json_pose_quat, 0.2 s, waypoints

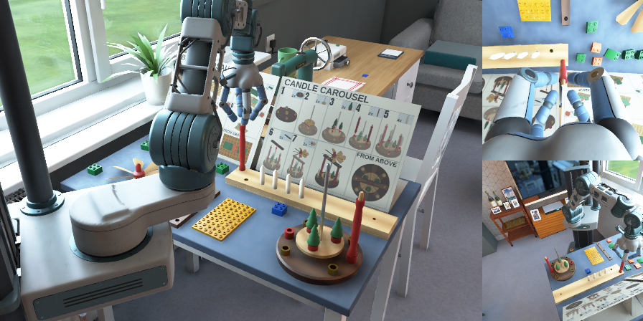R 490 369 204, 0 0 -100, 21 98 0, 32, tips 0 -25 157, 25 0 157, 0 26 157, -26 0 157. Base. Camera 13 -764 757, 33 80 -50, 92 -38 0
{"arm": {"position": [0.490, 0.369, 0.204], "rotation": [0.001, -0.104, -0.995, -0.001], "gripper": 0.032, "thumb": [0.000, -0.025, 0.157], "index": [0.025, 0.000, 0.157], "middle": [0.000, 0.026, 0.157], "ring": [-0.026, 0.000, 0.157]}, "base": [0.000, 0.000, 0.000]}

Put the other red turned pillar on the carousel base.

{"arm": {"position": [0.490, 0.369, 0.169], "rotation": [0.000, -0.104, -0.995, -0.001]}}
